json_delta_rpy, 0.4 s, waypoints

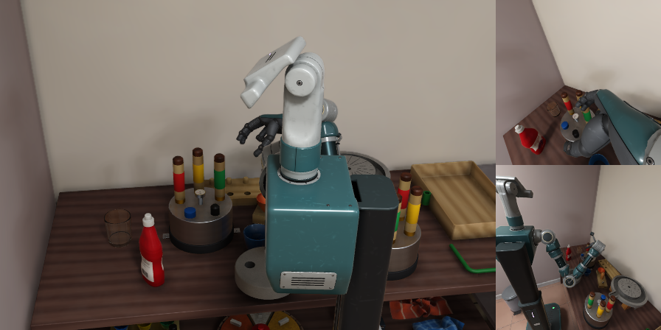R 149 -519 1174, 66 37 -65, 50 -87 1, 70, tips 15 4 124, 24 89 125, 7 89 126, -10 40 66, -21 39 59. Base. Camera 127 1001 2010, 1 -86 -51, -100 -2 1

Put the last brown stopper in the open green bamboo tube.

{"arm": {"position": {"x": -1.0, "y": 1.6, "z": 0.3}, "rotation": {"roll": 0.6, "pitch": -0.7, "yaw": -0.2}, "thumb": {"thumb_x": 0.1, "thumb_y": 0.0, "thumb_z": 0.0}, "index": {"index_x": -0.1, "index_y": 0.4, "index_z": -0.1}, "middle": {"middle_x": -0.1, "middle_y": -0.1, "middle_z": -0.4}, "ring": {"ring_x": 0.0, "ring_y": 0.1, "ring_z": -0.1}, "little": {"little_x": 0.3, "little_y": 0.0, "little_z": -0.7}}}
